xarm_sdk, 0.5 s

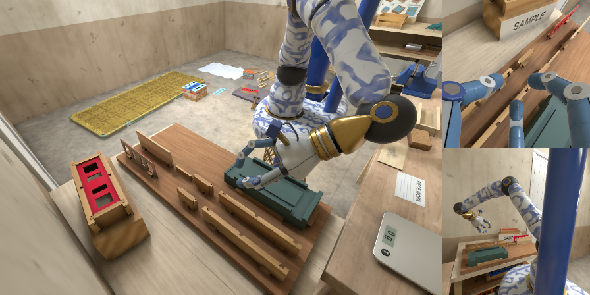R 568 152 214, 41 -67 -62, -91 -37 -20, 33, tips 0 -25 146, 21 12 147, -21 12 147. Base. Camera 824 308 544, -57 -50 -65, -65 76 -1
arm.set_servo_cartesian([567.7, 151.5, 214.2, -162.2, -49.3, -81.2])
arm.set_gripper_position(200)
arm.move_thumb(0.0, -25.1, 146.4)
arm.move_index(21.1, 12.1, 146.6)
arm.move_middle(-21.4, 12.3, 146.9)
base.move(0.0, 0.0, 0.0)

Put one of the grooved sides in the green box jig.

arm.set_servo_cartesian([564.0, 205.3, 155.7, -174.8, -38.7, -88.8])
arm.set_gripper_position(204)
arm.move_thumb(0.0, -25.4, 147.0)
arm.move_index(21.6, 12.4, 147.1)
arm.move_middle(-21.8, 12.4, 147.0)
base.move(0.0, 0.1, 0.0)
